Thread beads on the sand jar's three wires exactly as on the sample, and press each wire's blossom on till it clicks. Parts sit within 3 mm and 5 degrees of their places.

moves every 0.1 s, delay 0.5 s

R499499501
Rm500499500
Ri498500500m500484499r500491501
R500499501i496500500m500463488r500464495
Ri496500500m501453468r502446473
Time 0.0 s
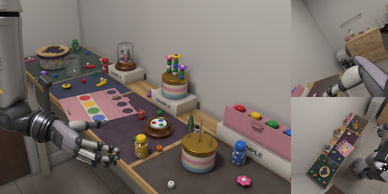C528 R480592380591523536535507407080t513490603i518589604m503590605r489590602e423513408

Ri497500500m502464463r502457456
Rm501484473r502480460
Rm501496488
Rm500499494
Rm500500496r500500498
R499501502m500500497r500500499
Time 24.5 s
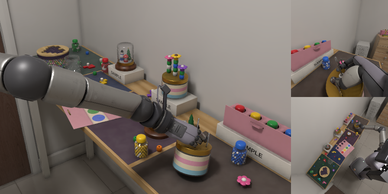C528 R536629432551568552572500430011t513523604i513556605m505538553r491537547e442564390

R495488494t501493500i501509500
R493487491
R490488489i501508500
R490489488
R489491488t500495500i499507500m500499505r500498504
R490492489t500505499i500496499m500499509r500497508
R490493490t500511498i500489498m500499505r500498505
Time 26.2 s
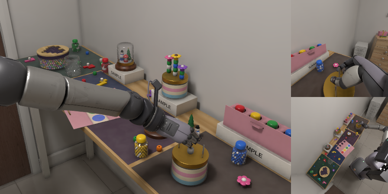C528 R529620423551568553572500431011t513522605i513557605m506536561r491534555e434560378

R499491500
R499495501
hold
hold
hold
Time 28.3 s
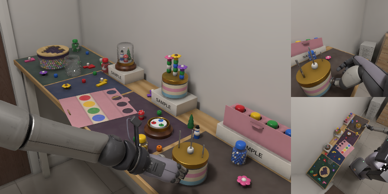C528 R519637405542564564584500445013t513521605i513558606m506536562r491534556e423571366

R506499511
R507499512
R507499513
R509500516
R510500519
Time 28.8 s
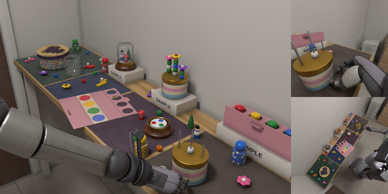C528 R521644408541564565584500446013t513521605i513558606m506536562r491534556e426574370

R511500520t503501500
R510500520
R509500518t505501500
Ri501498499
Rt506501499i501497499
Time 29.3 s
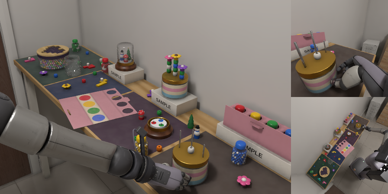C528 R523644411542564564584500446014t510520605i512558606m506536562r491534556e429574373

R502499506
R498497502t506502500i501496500
R495492496t506503500
R492487491i501496500
R490482487i501498500
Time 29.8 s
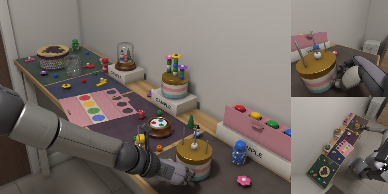C528 R525644415541565564584500446014t510520604i512559605m506536562r491534556e432574376

R489481487t499500500i500501500
R492485491t497499500
Rt496499500i499502500
hold
R499497500
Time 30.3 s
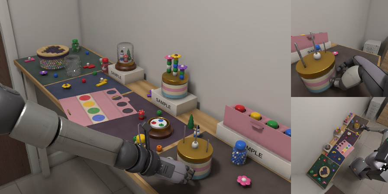C528 R525642415541564564584500446011t516522604i513556605m506536562r491534556e431573374

hold
hold
R497494500
R494488500
R489478500500501500500
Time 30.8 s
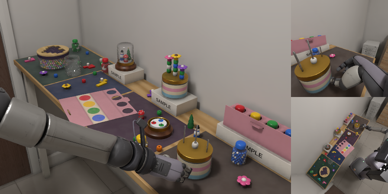C528 R522638411541564564584500446012t513522604i513557605m506536562r491534556e427570370

R484468499500502500500
R478458498499504500500e470489477
R473451498499505500500
R469447498500505501500
R468445499500504501500
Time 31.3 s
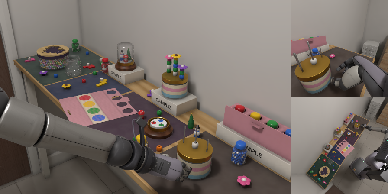C528 R522636411541564564584500446012t513522604i513557605m506536562r491534556e426568369

R469449500
R473455501499501501500
R479464501
R484472500
R490482500
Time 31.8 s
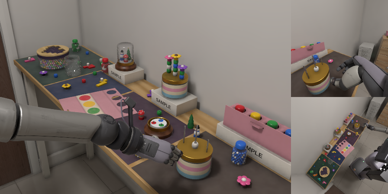C528 R513619409546565561581499441012t513522604i513557605m506536562r491534556e412567359

R495490500500500500500
hold
hold
hold
hold
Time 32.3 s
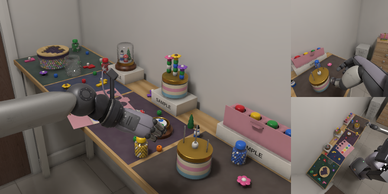C528 R505604409546565560580500440012t513522604i513557605m506536562r491534556e403572355

B501502504
B502504512
B503507521
B504511530
B506514538
B507517546
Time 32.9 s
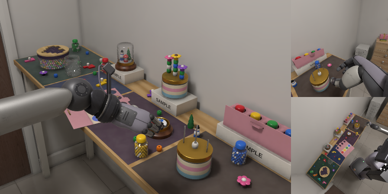C528 R503602408546565560580500440012t513522604i513557605m506536562r491534556e401573355

B508520553
B508522559
R499499502 B509524565
B509526571
B510528576
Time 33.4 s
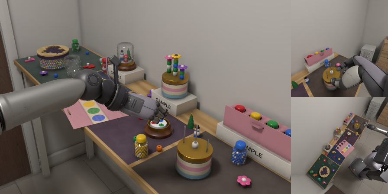C528 R506602426541565564585500447012t513522604i513557605m506536562r491534556e409573364

B511529579
B511531582
B511532584
B511532585
B511531585
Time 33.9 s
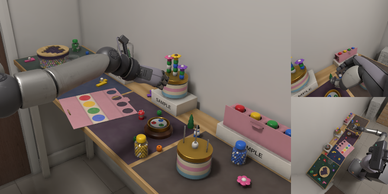C528 R507602481523565572595500469012t513522604i513557605m506536562r491534556e430573401

B511531584
B511530582
B511529579
B510528576
B509527572
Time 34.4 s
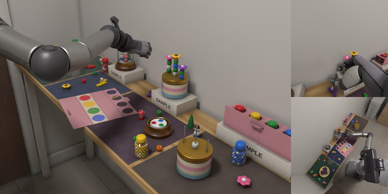C528 R488602545501565576600500499012t513522604i513557605m506536562r491534556e439573445

B509525566
B508522560
B508519553
B507517546
B506514538
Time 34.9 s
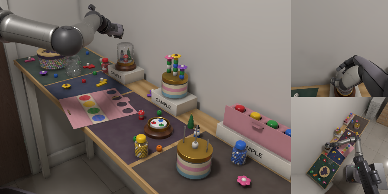C528 R458602594481565573597500526012t513522604i513557605m506536562r491534556e437573480

B504511531
B503508522
B502505513
hold
hold
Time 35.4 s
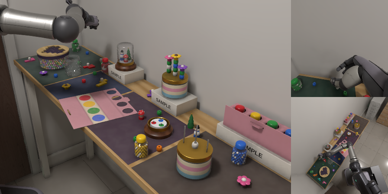C528 R422602628465565567588500547012t513522604i513557605m506536562r491534556e427573514

hold
hold
hold
R500506504
R502513508
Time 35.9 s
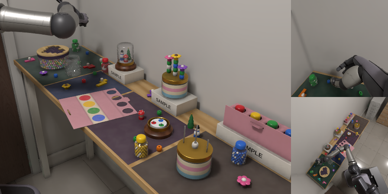C528 R411602635461565565585500552012t513522604i513557605m506536562r491534556e424573520

R505525514
R507535520
R510547526
R513555531
R514561533
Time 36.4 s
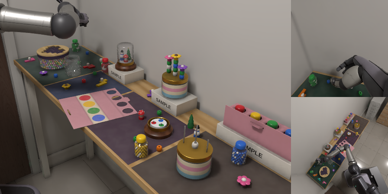C528 R412603635461565565586500552012t513522604i513557605m506536562r491534556e424573521

R513562534
R508558532
R502551529
R496541524
R493532519
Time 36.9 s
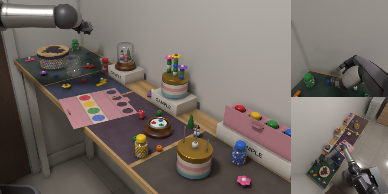C528 R416618644461565565586499552012t513522604i513557605m506536562r491534556e423565536

R493522513
R494514509
R496507505
hold
hold
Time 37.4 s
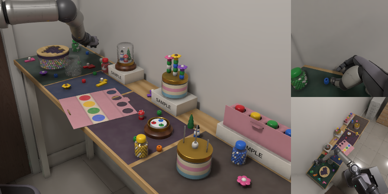C528 R418639656461566564585500552012t513522604i513557605m506536562r491534556e416569555

hold
hold
hold
hold
R501495496
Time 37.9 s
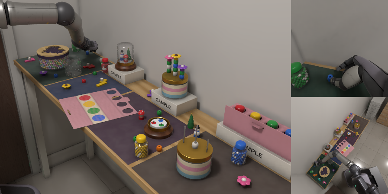C528 R416644659461565565585500552012t513522604i513557605m506536562r491534556e414572559

R504491491
R508484485
R509481481
R505488486
R499499494
R494509503
R493513508
R493512508
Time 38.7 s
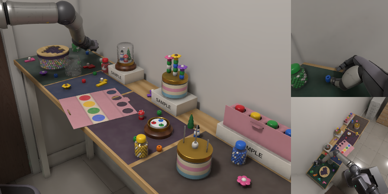C528 R419640656461565565586500552012t513522604i513557605m506536562r491534556e417569554

R495509506
hold
R498502502
hold
hold
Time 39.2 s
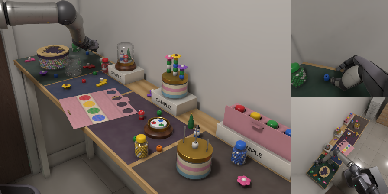C528 R418643656461565565585500552012t513522604i513557605m506536562r491534556e416571555

hold
hold
hold
R496502504
R493505509
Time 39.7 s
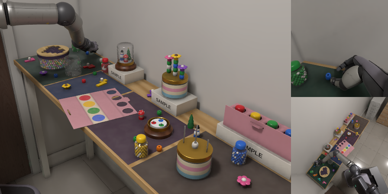C528 R417644657461565565586500552012t513522604i513557605m506536562r491534556e415572557

R491509513
R490512514
R491511513
R493509509
R495505506
R497503503t500503500i500496500
R498501501t500504500i500495500
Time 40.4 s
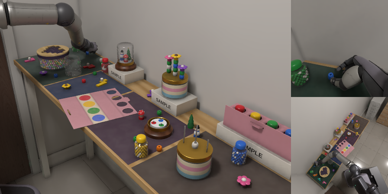C528 R415647660461565565585500552012t513522604i513557605m506536562r491534556e413574560

R499501500i500495500
Rt500503500i500495500
Rt500499500i500499500
Rt500504499i501494498m500500499r500500499
Rt501510497i502490496m500500497r500500497
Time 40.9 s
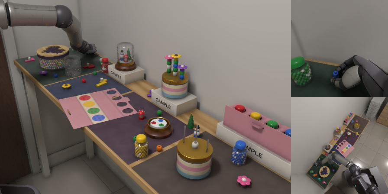C528 R413649663461565565585500552009t513524604i513555605m506536562r491534556e411576563

Rt501514496i502487495
Ri502489496m500500497
Rm500500497r500500498
Rr500500498
Rm500500497r500500498
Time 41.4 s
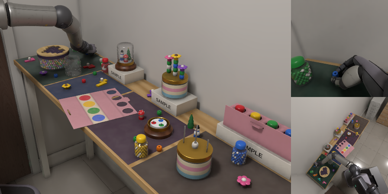C528 R413650663461565565586500552006t513525604i513551605m506536561r491534554e411576563

R500493498r500500498
R500486496t501511497i501491497m500500497r500500498
R500474493t501506499i500495499r500501498
R499463489t502505499i500497499m500501498
R495452484i500496499r500501499e518469474
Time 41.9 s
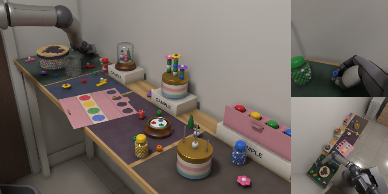C528 R413650663461565565586500552005t513526604i514551605m506536557r491534551e411576563

R491444479m500501500
R489438475i501494499
R487435473t500506498i501493498
R486434472t500508498i501491498r500501500
R485435473t500509498i501490497m500500499r500501499
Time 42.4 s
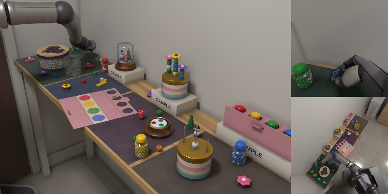C528 R413640660461565565586500552006t513526604i513552605m506537554r491535548e414569559

R486441475t501510497i502489496
R486448478t501512497i502488496
R489458483t501513496i502487495
R491467487t502513496
R494479492
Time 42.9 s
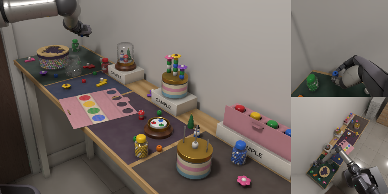C528 R410618651462565565586499551006t513526604i513552605m506538554r491536548e420560546

hold
hold
hold
hold
hold
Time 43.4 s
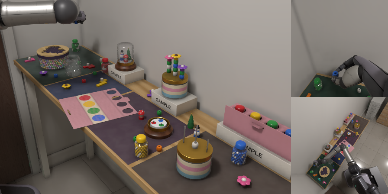C528 R406600644461565565586500552005t513526604i513551605m506538553r491536547e424564532

B499499496
B499496488
B498493479
B497490470
B495487462
B495484455
B494482448
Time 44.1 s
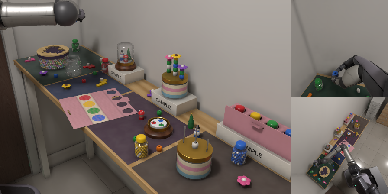C528 R407599643461565565586500552005t513526604i513551605m506538553r491536547e424565530

B493481440
B492479434
B491477429
B490475425
B490474421
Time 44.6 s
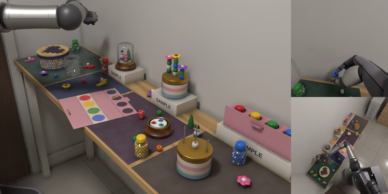C528 R431599627470565570592500540005t513526604i513551605m506538553r491536547e434565510

B490473418
B489473416
B489473415
B489473415
B489472416
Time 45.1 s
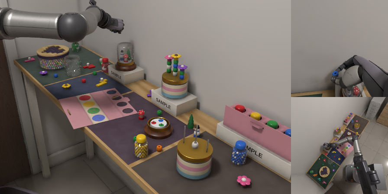C528 R466599593487565574598500518005t513526604i513551605m506538553r491536547e442565481

B490473418
B490474421
B491476424
B491477429
B492478434
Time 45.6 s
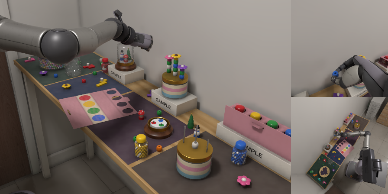C528 R499599536510565575599500487005t513526604i513551605m506538553r491536547e442565437

B493480440
B494482447
B494485454
B495487462
B497490470
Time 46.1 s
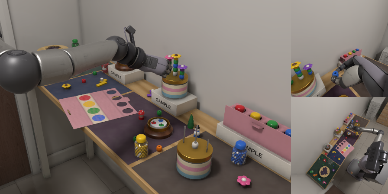C528 R513599476531565569591500460005t513526604i513551605m506538553r491536547e430565397

B498493478
B499496487
hold
hold
hold
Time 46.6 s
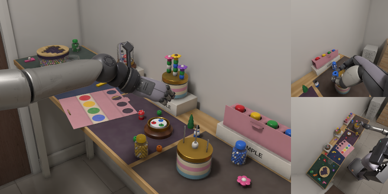C528 R512599436543565562582500443005t513526604i513551605m506538553r491536547e417565373

hold
hold
R504503497
R510507494500501500500
R519513489500503500500
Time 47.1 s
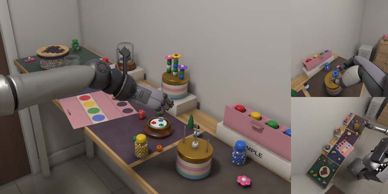C528 R511598427546565560580500440005t513526604i513551605m506538553r491536547e413565369

R527519483500505500500
R535525478500507500500
R540529474500507500500
R541529476500507500500
R538527480499506500500
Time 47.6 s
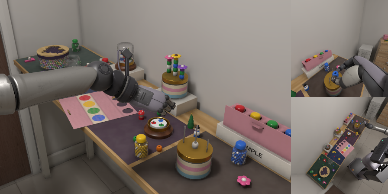C528 R514600425546565560579500439005t513526604i513551605m506538553r491536547e414563369

R531522491
R524518500
R516513506
R510508508
R505504506
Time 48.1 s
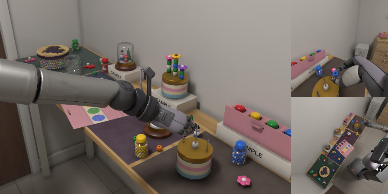C528 R527610417551565556574500433005t513526604i513551605m506538553r491536547e423556376

hold
hold
hold
hold
hold
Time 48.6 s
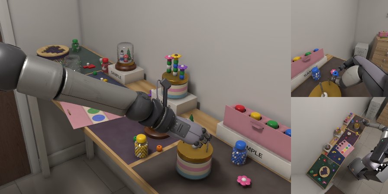C528 R536616417552566554572500431005t513526604i513551605m506538553r491536547e432556385

hold
R504501505500499500500
R508502509500498500500t502514495i502488496
R510503512
R509503512500498500500
R506503509
R503504506
R501505503t501512496
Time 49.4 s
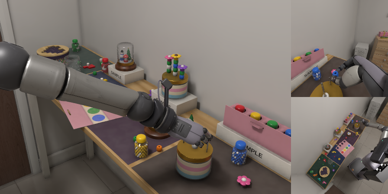C528 R537617418552566555573500431005t513526604i513551605m506538553r491536547e434556387

R500507501
R500509500
R499511500
R499513500t501510497i502489496
R499515500t500506498i501494498
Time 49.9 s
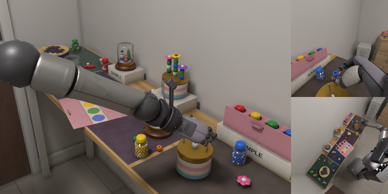C528 R540619421551566556574500433004t513527604i513551605m506538553r491536547e437557390

R500515500t500505499i501495499
R499514500m500500501r500500501
R499510501
Rt500505499i500497499
R500503501t500502500i500499500
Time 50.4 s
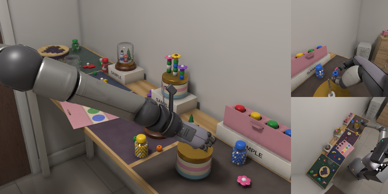C528 R540623421551566556574500433005t513526604i513551605m506538553r491536547e438559391

Rt500499500i500501500m500500499r500500499
Rt500498500i500502500
Rt501497500i500503500
R498498500t501497500i500503500
R497497498t500498500
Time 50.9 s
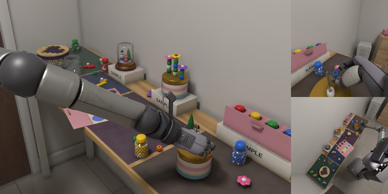C528 R540628421551566556574500433007t513525604i513552606m506538554r491536548e438563392

R494493495i500503500m500500502r500499502
R491490493m500500505r500499504
R489486491m500498506r500498505
R488485490m499499506r500499505
R489487491m499500505r500499504
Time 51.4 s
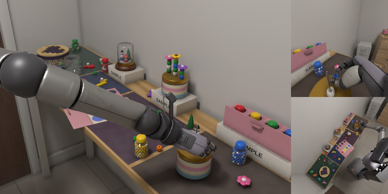C528 R540628421551566556574500433012t513522604i513555606m506538553r491536547e439563392

R492490493r500500503
hold
R497496499
hold
hold
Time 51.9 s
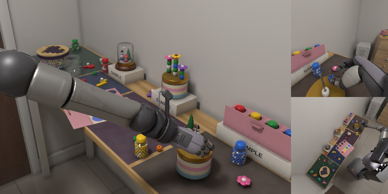C528 R537624418551566556574500433013t513521604i513558606m505536560r491534553e436561388

R499499500
hold
R499498500
R495495501500505500500
R490490503499510501500
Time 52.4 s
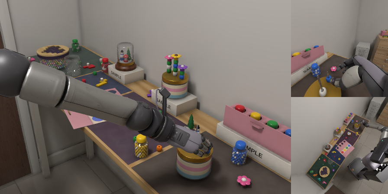C528 R535622416551566556574500433013t513521604i513558606m505537562r491534555e433559385

R486486504498516502500
R484484505498520503500e497492498
R484485505498523503500
R485486505498524504500
R485486505498524504500
R486486505498524504500
R486486505498524504500
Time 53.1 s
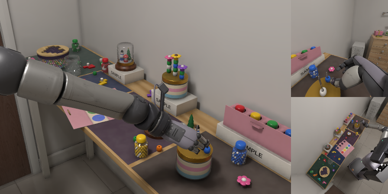C528 R533619417556567549566500425013t513521604i513558606m505537562r491534555e432558384

R486486505498524504500
R487486505498524504500
R487486505499524504500
R487486504499524504500
R486486504500524504500
